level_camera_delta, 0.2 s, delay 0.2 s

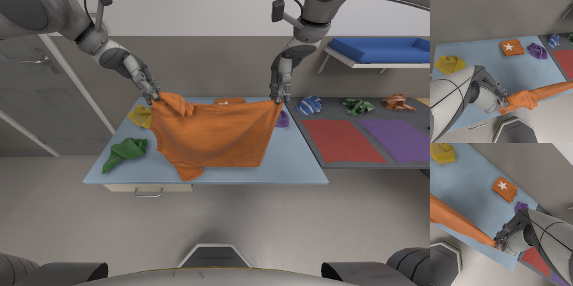R 179 220 365, 1 91 -42, 0 42 91, 0, tips 18 47 134, 26 56 136, 5 54 135, -11 51 131. L -166 213 369, 54 74 -40, 0 -47 -88, 0, tips 17 -43 135, 27 -55 136, 4 -53 135, -11 -51 132. Base. Head 0 48. Camera 1339, 0 75 67, 100 0 0

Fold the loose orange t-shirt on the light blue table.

R500535536503500500500t506539478i492474486m500488493r500500500 L500537536505503508500t506458476i491526487m501511494r500499500 B500500500
